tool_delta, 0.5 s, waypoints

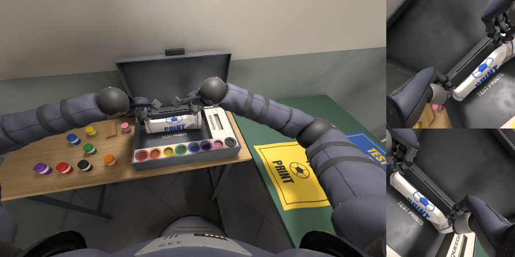R 3 437 421, 0 100 4, -35 -3 94, 0, tips 12 48 121, 20 53 126, 3 57 125, -13 49 122, -27 51 109. L -185 437 389, 0 100 4, -2 4 -100, 0, tips 12 -49 120, 21 -54 127, 4 -60 123, -12 -52 122, -28 -54 109. Base. Head 0 52. Camera 559, 0 79 62, 100 0 0

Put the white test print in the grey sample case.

R508460536514503500500t507524486i500480490m501490496r500500500l500500500 L507540535485502500500t508476486i498525488m501505498r500499500l500499500 B500500500 E499500
